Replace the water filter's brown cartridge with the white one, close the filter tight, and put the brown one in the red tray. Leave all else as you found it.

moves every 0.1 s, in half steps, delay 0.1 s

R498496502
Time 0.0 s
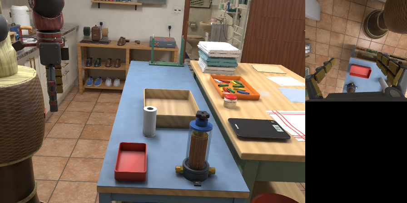C522 R433578435500600501472499596132e376441489

B502496500
B508485500
B515472500
B522460500
B526453500
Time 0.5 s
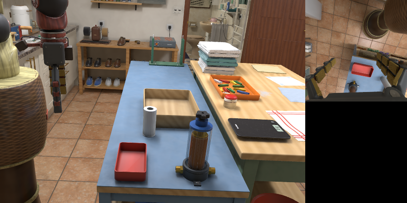C522 R439578430500600500472500596132e381441484

B527450500
B525454500
B521462500
B514474500
hold
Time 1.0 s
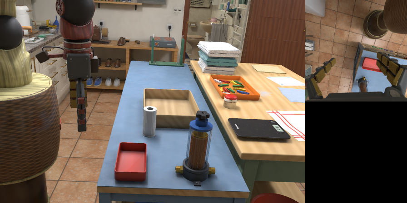C522 R458579411499600501472499596132e400441466

R492494505
hold
hold
hold
hold
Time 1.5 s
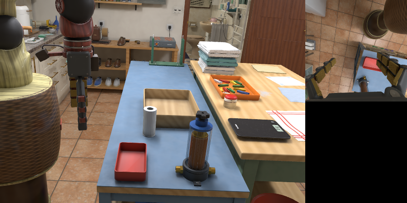C522 R459578410500600501472499596132e402441464

hold
hold
hold
hold
hold
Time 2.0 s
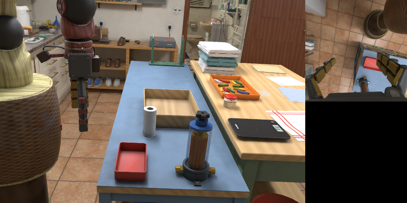C522 R459578410500600501472499596132e402441463

R511490507500504500460
R527482516500510500460
R546476528500516500460
R561472535500520500500
R575470541500524498460
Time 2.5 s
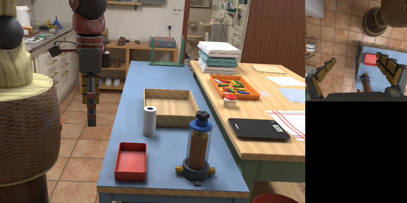C522 R466575413499600500481499598127e404441465

R584470545500526498460
R588474548500528498460
R590476550500528498460
R590478550502528498463
R588480550502528498500
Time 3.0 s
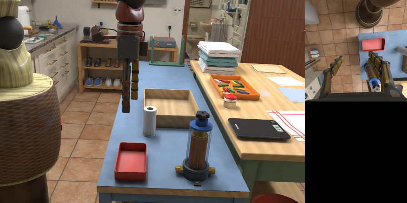C522 R490569425499600500505500600083e413443468

R590482548500530498500
R590486548500530498500
R590488550500528498500
R590490550500528498500
R590494550500528498500
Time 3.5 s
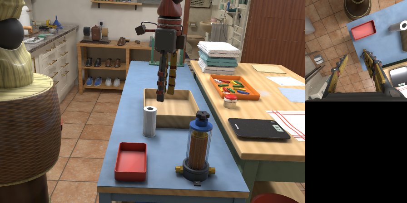C522 R515565437499600500532501595060e426448470

R590496550502528498500
R590500548502528496500
R586506546500528496500
R573512540500524498500
R557516533500518498500
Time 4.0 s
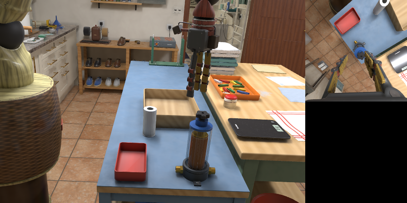C522 R539566449499600500555500584060e443458473

R534518521500514498500
R515516511500510498500
R502508504
R498500502
hold
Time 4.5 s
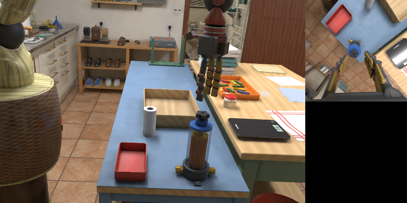C522 R546571453499600500563500578060e450464474

hold
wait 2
R496494502
R494492501
hold
hold
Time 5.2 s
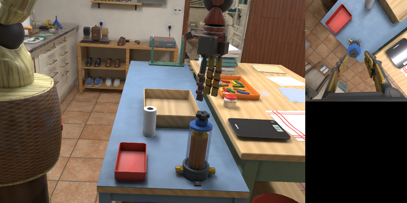C522 R546570453500600500562500578060e450464474

hold
R494510495500498500500
R493526489500496500500
R491542489500494500500
R495548492
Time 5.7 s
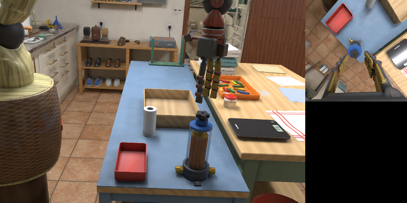C522 R545573452499600500561500579060e451465473

R494546497500496498500
R496538500
R496526502
R496518502
R496508502
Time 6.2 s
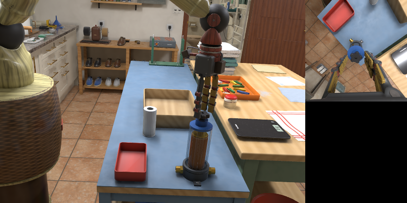C522 R545585451500600500559500581060e453469472

hold
hold
R496496502500500500470
hold
R498496502
hold
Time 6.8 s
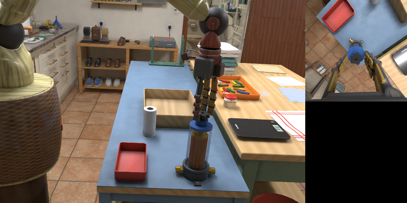C522 R545586451500600500559500581059e454470472

hold
hold
hold
hold
hold
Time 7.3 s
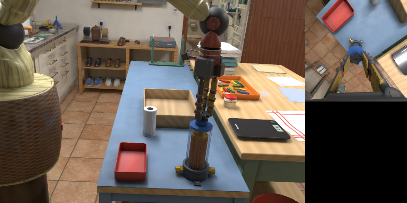C522 R545586451500600500559500581041e454470472

hold
R496496502498494500500
R496496502498456500500
R496496502500414500500
R496496502500394500500
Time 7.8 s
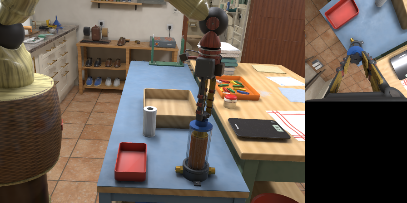C522 R545586451500600500540500591040e453469472

R496496502498390500500
R496496504498390500500
R496496504498390500500
R496496504498390502500
R496496504498390502500
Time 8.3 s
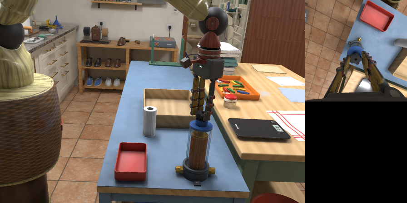C522 R545586450500600501445500583040e453469472

R494496505498390500500
R494496505500390500500
R494496505500390500500
R494496505500390500500
R492496505500388500500
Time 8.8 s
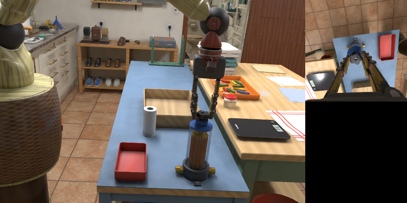C522 R545586450500600500400500499040e453470472

R492496505500388500500
R492496505500390500500
R490496505500398500500
R490496505500434500500
hold
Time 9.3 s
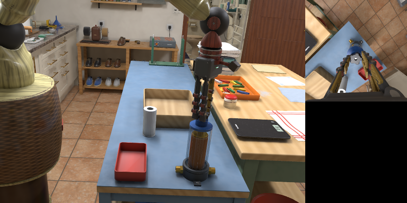C522 R546586450500600500438500421040e453469472

R488496505502496502500
hold
hold
R496496502500500500500
hold
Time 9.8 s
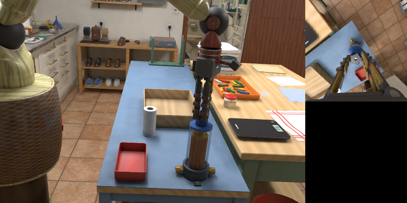C522 R546586450501600499448500415040e453469472

hold
hold
R498498502500500500500
hold
hold
hold
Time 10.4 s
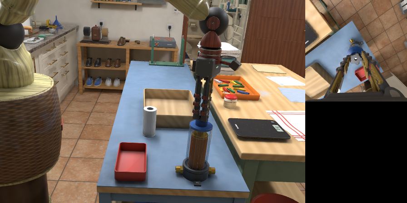C522 R546586450501600499448500414040e453470472

R498498500500500500514
hold
hold
hold
R498496502
hold
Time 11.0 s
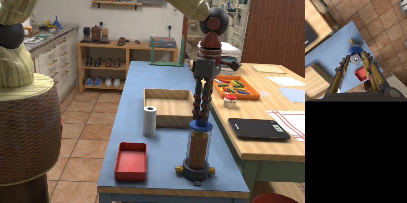C522 R546587450501600499448500414047e454470472

hold
R494496503502530502500
R490496503502574502500
R490496503502602500500
R494494503500610498500
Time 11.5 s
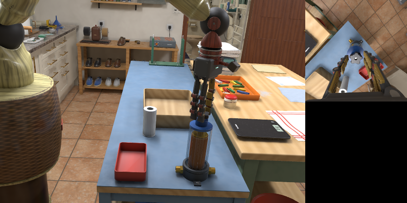C522 R545586450500600500429500430054e454470472

R496496504500610500500
R498496504500610500500
R498498502500610500500
R498496502500610500500
R498496502500610500500
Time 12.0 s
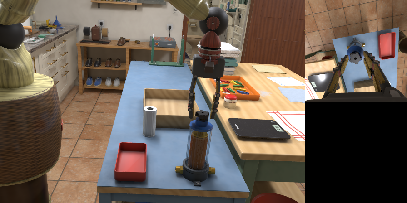C522 R545586450500600500402500522054e453470472

R498496502500610498500
R498496502500610498500
R496496502500612500500
R498496500500612500500
R498496500500610500500
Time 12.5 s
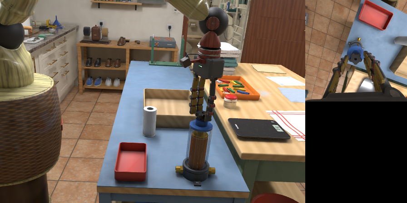C522 R545586450500600500467500594054e453470472

R498496500500610498500
R496496502500610498500
R496496502500610500500
R496496502502610500500
R498496502500610498500
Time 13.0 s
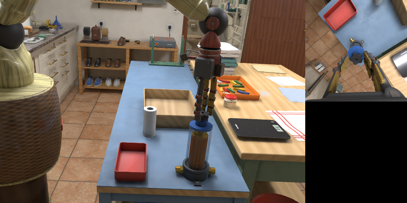C522 R545586450500600500563500578054e454470472

R496496502500610498500
R496496502500610500500
R496496502500610500500
R498496502500610498500
R498496504500610498500
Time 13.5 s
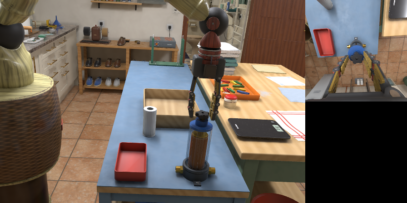C522 R545586450500600500599500489054e454470472

R496496504500610500500
R496496502500610500500
R498496502500610498500
R498496502500610498500
R498496502500582498500
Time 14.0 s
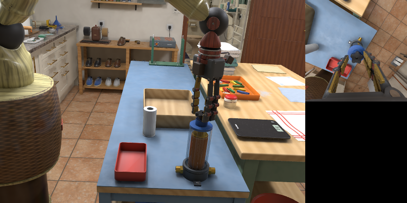C522 R545586451500600500543500410054e453470472

R498496502500540500500
hold
hold
R496498502500498500476
R496496502
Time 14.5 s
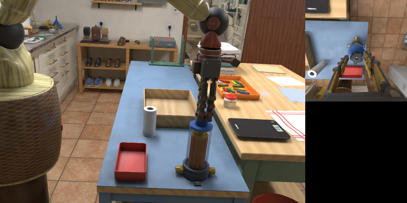C522 R545586451500600500507500400054e454470472

hold
hold
hold
hold
hold
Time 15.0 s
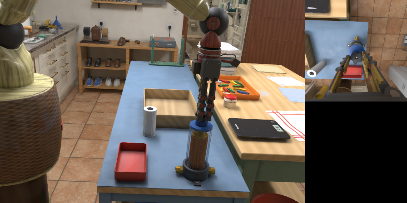C522 R545586450500600500507500400042e454470472

hold
hold
hold
hold
R498496502500472500500
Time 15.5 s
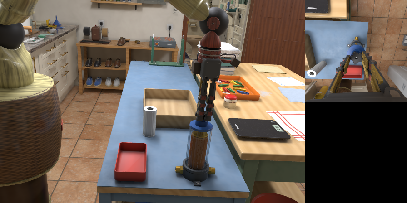C522 R545586450500600500507500400041e454470472

R496496502500428500500
R496496502500398500500
R496496504500390500500
R496496504500390500500
R496496504500388500500
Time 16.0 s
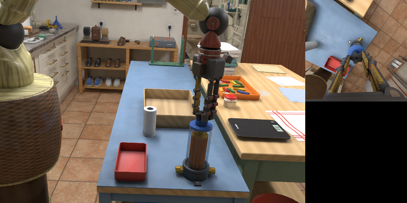C522 R545586450500600500565500424041e453470472

R496496504500388500500
R496496504500388500500
R496496506500388500500
R494496505500388500500
R494496505498388500500
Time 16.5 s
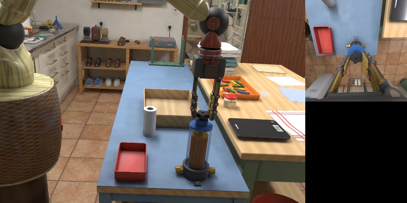C522 R545586450500600500599500514041e453470472

R494496505498388500500
R492496505500388502500
R492496505500388502500
R492496503500388502500
R492496503500388502500
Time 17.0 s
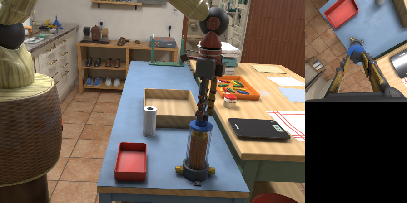C522 R546586450501600500541500591041e453470472

R492496503498388502500
R492496503498388502500
R492496503498388502500
R492496503496388502500
R492496501496388502500
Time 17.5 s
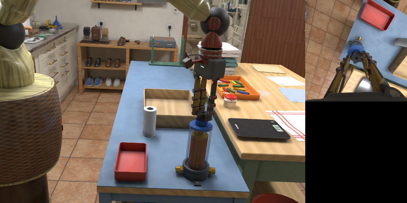C522 R546586450501600501445499583041e453470472

R492496501496388500500
R492496501498388500500
R492496501496388500500
R492496501496388500500
R494496499498388500500
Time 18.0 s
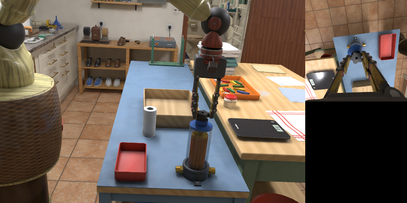C522 R546586451500600501400500497041e454470472

R494496499498388500500
R494496499498388500500
R496496500500416500500
R496496500500460500500
hold
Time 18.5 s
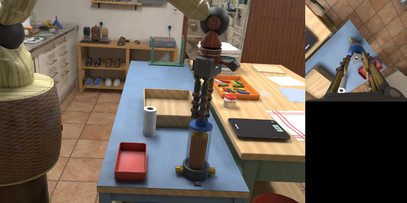C522 R545586451500600500443500418041e454470472

hold
R496496500500498500513
hold
hold
hold
